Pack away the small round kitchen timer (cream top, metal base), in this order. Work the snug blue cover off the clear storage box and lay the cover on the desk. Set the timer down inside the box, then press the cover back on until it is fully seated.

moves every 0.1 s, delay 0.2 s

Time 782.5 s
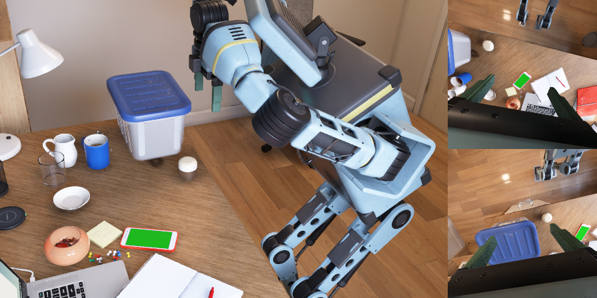C533 R495654634501600500537500407110e548619687 L499652537500600501538501407110e538631480

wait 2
R499500501499501500500
R497500502497502500500
R496500503495503500500
R494500505494504500500e502508506
R493500506492505500500e503510508
R491500507490507501500e502514510
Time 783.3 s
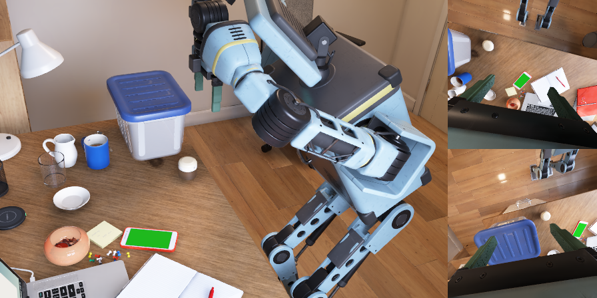C533 R493654636500600493533494406110e548622689 L499652537500600501538501407110e538631480

R489501508488508500500e501517511
R486502509487508500500e500519511
R484502510486509500500
R483503510485509499500
R481504510484510498500
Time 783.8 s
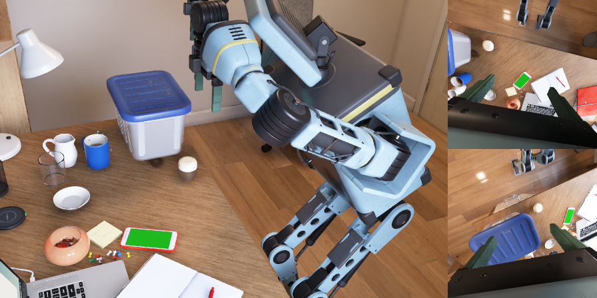C533 R487655640497596471519472406110e549632695 L499652537500600501538501407110e538631480

R478506509483510498500
R476507508482510498500e491530509
R474509506482509497500e488531507
R472511504482509496500e486530505
R470512501482509495500e481529502
